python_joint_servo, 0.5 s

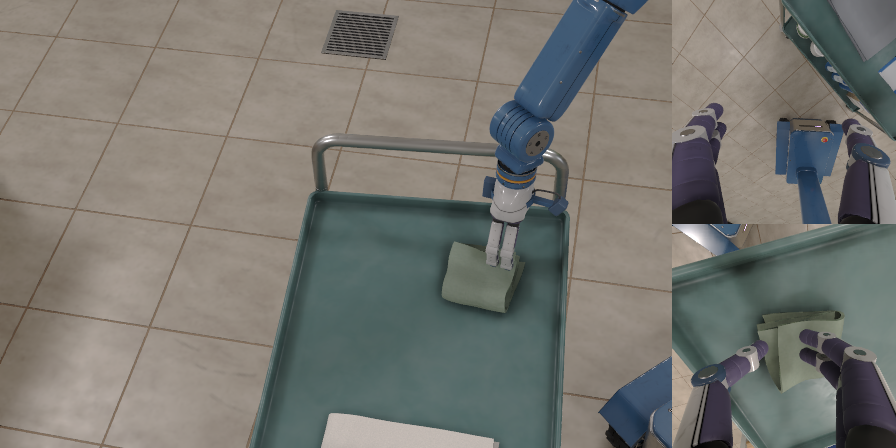R joints 148 19 104 -16 -35 -36, 552 -293 858, 14 9 -99, 79 60 16, 34, tips 0 -26 146, 12 25 146, -12 25 146. L joints 124 0 66 0 -57 90, 659 225 826, 0 0 -100, 0 -100 0, 126, tips 0 75 145, 12 -74 147, -12 -74 147. Torso joints 599. Camera 1274 558 2261, -29 -57 -77, -85 52 -7
right.servo_j([2.587, 0.332, 1.822, -0.280, -0.619, -0.630])
right.gripper.move(0.034)
right.move_thumb(0.000, -0.026, 0.146)
right.move_index(0.012, 0.025, 0.146)
right.move_middle(-0.012, 0.025, 0.146)
left.servo_j([2.164, 0.000, 1.155, 0.000, -0.994, 1.571])
left.gripper.move(0.126)
left.move_thumb(0.000, 0.075, 0.145)
left.move_index(0.012, -0.074, 0.147)
left.move_middle(-0.012, -0.074, 0.147)
torso.move(0.599)

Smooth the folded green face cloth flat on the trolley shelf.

right.servo_j([2.568, 0.379, 1.856, -0.280, -0.521, -0.655])
right.gripper.move(0.037)
right.move_thumb(0.000, -0.028, 0.146)
right.move_index(0.012, 0.026, 0.146)
right.move_middle(-0.012, 0.026, 0.146)
left.servo_j([2.163, 0.001, 1.153, 0.000, -0.995, 1.570])
